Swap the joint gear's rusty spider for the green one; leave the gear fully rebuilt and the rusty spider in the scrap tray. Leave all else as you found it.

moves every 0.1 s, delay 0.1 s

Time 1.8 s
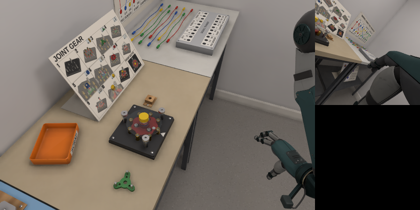C546 R582659344487588546485453587096t515488623i521606624m504606625e584563356

hold
B502500496
B507500486
B514500472
B521499459
B527499446
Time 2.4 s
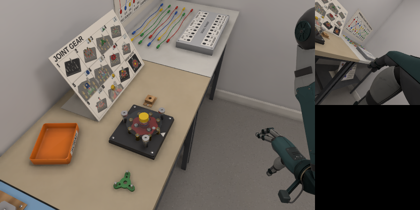C546 R584659348489588546490453587096t515488623i521606624m504606625e585563360

R501500501 B532498437
B536498429
B539497425
B540497423
B539497424
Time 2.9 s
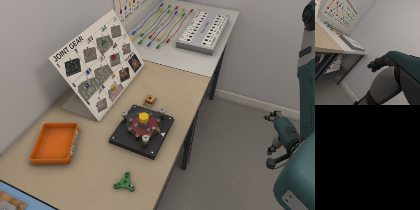C546 R594659367501588548512453587096t515488623i521606624m504606625e598563377

B537497428
B534498434
B530498443
R500500500 B525499453
B518499465
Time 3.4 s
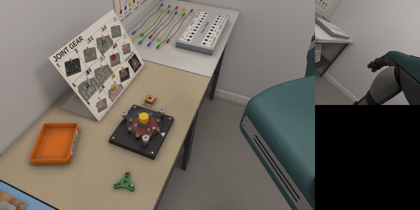C546 R609659382512588546533453582096t515488623i521606624m504606625e615563391

B511500479
hold
R499500499
R499500499
hold
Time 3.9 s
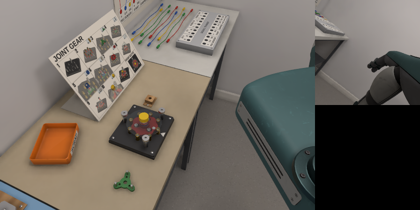C546 R612659385514588545536453580096t515488623i521606624m504606625e620563395

hold
hold
hold
hold
hold
Ri501500500m501500500
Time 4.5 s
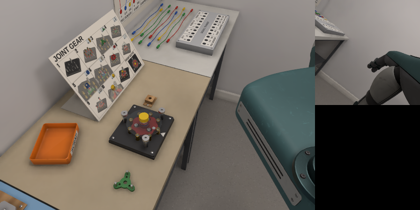C546 R612659385514588545537453580096t515488623i521606624m504606625e620563395

Ri502500500m502500500
Ri502500500
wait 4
R491501507499496500500t500508501i500489501m500492500
R482502514498491501500t500511501i500485501m500488500
R473503519497487501500t500514501i501487500m500488500
R466503522496485500500t500512500i501489500m500488500
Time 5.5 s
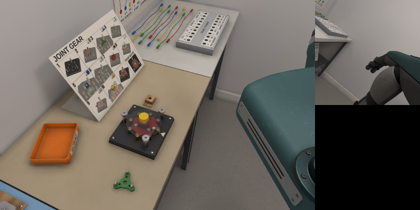C546 R608660388511589545532454583086t515495624i523595626m506599625e616562397

R460502522495483500500t500512500i500488500m500488500
R456501521495482500500t500512500i500495500m501488500
R453501518495482500500t500505500i500495500m501495500
R451501516495482500500t500503500i500497500m500495500
R449500513495482500500t500498500i500499500m500499500
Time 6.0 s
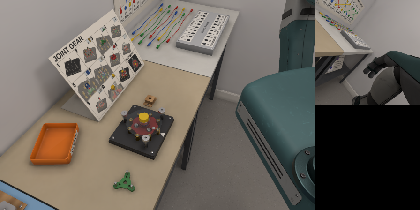C546 R588661399499592539505461592054t515512625i524582625m507582625e592551403

R447498509495482500500t500512499i499495500m500493499
R445497506494483499500t500503500i500499500m500498500
R445496503494483499500t501515498i499492499m500492498
R445495499495483498500t500497500i500501500m500502500
R445494495495483498500
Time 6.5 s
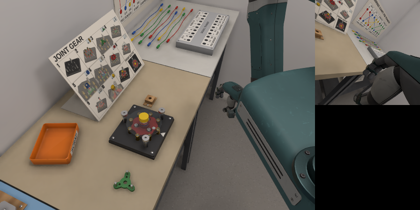C546 R560661404490596528475471592041t515520624i523576625m507576625e566539399

R445492492495484498500m500504501
R446491489495484497500
R447490486495484497500
R447488484495485496500
R449486481494485496500
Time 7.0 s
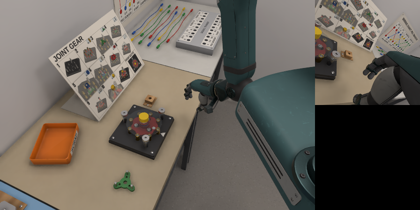C546 R532657399489598516448481583047t515516624i523578625m507578625e545526388

R451484479494486495500
R454481478495487495500
R457478479495488495500
R465477483495491495500
R475479488496493495500
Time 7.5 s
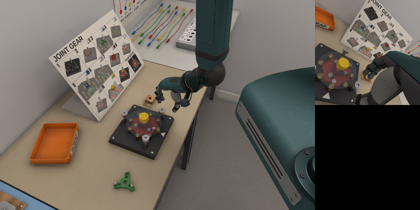C546 R508648390495600504428493569047t515516624i523578625m507578625e533509371

R486487494497496497500
R495495498
R499499499
R500500499500500500500
R500500499
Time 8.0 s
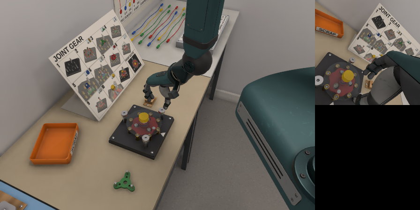C546 R502643387500600500423500564047t515516624i523578625m507578625e533502365

hold
R499498496500499500500t500492500i500508500m500508500
R497496489500497500500
R494497478500495500500
R491503466500492500500t500497500
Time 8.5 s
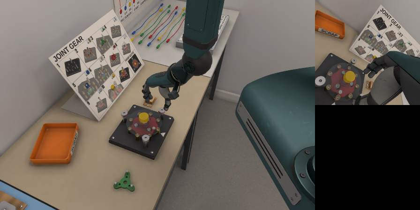C546 R501642384500600500422500563059t515510624i523584626m507584625e532501364

R489510457500489500500
R488516452500488500500
R488520452500487500500
R488524453500487500500
R488528455500488500500
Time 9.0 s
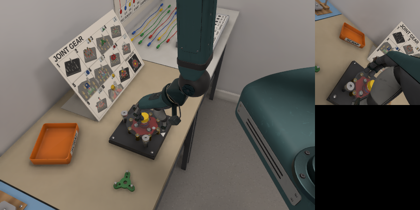C546 R495647364500600500412500547063t515507624i523586625m507586625e522507354

R489532457499489500500
R491534461499490500500
R492536468500491501500
R495534476500494501500
R497528485499497500500
